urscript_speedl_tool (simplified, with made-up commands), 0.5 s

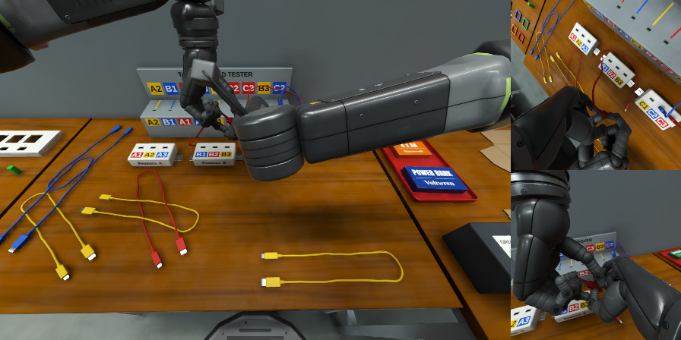R -47 258 343, -54 71 44, 50 -15 85, 3, tips 17 34 106, 19 57 108, 6 45 63, -10 41 57, -22 41 52. L -54 236 326, 59 78 -23, 80 -60 0, 13, tips 17 -26 124, 15 -65 125, 7 -43 74, -10 -41 65, -21 -39 59. Base. Head 0 36. Camera 423, 0 77 64, 100 0 0

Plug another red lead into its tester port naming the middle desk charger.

right: speedl(in_tool([0.000, 0.000, 0.000, 0.00, 0.00, 0.00]), a=5)
right: rq_move(254)
right: set_thumb([0.000, 0.000, 0.000])
right: set_index([0.000, 0.000, 0.000])
right: set_middle([0.000, 0.000, 0.000])
right: set_ring([0.001, 0.003, -0.002])
right: set_little([-0.001, 0.003, -0.003])
left: speedl(in_tool([-0.016, -0.026, -0.019, -0.17, -0.01, 0.60]), a=5)
left: rq_move(227)
left: set_thumb([-0.003, -0.009, -0.002])
left: set_index([0.000, 0.000, 0.000])
left: set_middle([0.000, 0.000, 0.000])
left: set_ring([0.000, 0.000, 0.000])
left: set_little([0.000, 0.000, 0.000])
set_base([0.000, 0.000, 0.000])
set_head([0.00, 0.00])
